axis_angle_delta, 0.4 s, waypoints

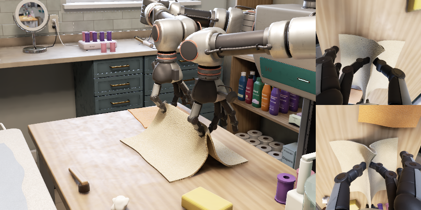R 521 -94 107, -3 0 -100, -100 -5 3, 2, tips 0 -13 144, 23 81 144, 0 7 146, -23 81 144. L 511 116 106, -3 0 -100, 100 5 -3, 2, tips 0 18 144, 23 -77 145, 0 -2 145, -23 -77 145. Base. Camera 1076 928 506, -43 -84 -32, -89 45 1

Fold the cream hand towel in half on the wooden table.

right position: -5.9 -0.3 6.6; rotation: -0.33 0.94 0.08 0.6; gripper: 0.0; thumb: 0.0 2.7 -1.5; index: 0.0 -0.3 0.1; middle: 0.0 -3.9 -2.9; ring: 0.0 -0.3 0.1
left position: -5.8 -0.1 6.6; rotation: 0.36 0.93 0.00 0.5; gripper: 0.0; thumb: 0.0 -2.8 -1.4; index: 0.0 0.0 0.0; middle: 0.0 3.7 -2.9; ring: 0.0 0.0 0.0
base: 0.0 0.0 0.0
